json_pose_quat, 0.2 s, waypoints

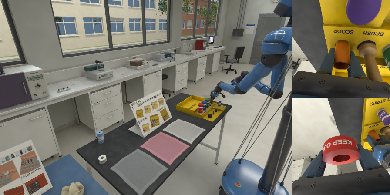R 421 -308 185, 53 -3 -85, 7 100 0, 75. L 555 -168 65, 40 -6 -91, 15 99 0, 33. Base. Camera -31 1537 832, 62 -68 -39, -75 -66 -3
{"right": {"position": [0.421, -0.308, 0.185], "rotation": [0.276, 0.032, 0.961, -0.009], "gripper": 0.075}, "left": {"position": [0.555, -0.168, 0.065], "rotation": [0.207, 0.075, 0.975, -0.017], "gripper": 0.033}, "base": [0.000, 0.000, 0.000]}

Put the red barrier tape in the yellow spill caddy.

{"right": {"gripper": 0.069}, "left": {"position": [0.555, -0.168, 0.061], "gripper": 0.027}}
